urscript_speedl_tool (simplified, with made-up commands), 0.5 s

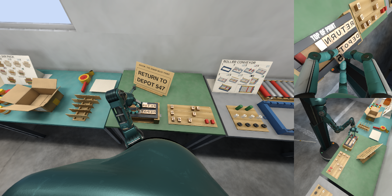R -58 593 347, 55 83 -4, 35 -28 -89, 24, tips 0 -24 152, 11 6 148, -21 12 152. Base. Camera 1554, 0 81 59, 100 0 0

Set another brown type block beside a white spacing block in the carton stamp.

speedl(in_tool([-0.037, -0.021, 0.012, 0.00, 0.00, 0.00]), a=5)
rq_move(239)
set_thumb([0.000, 0.000, 0.000])
set_index([0.000, 0.000, 0.000])
set_middle([0.000, 0.000, 0.000])
set_base([0.000, 0.000, 0.000])
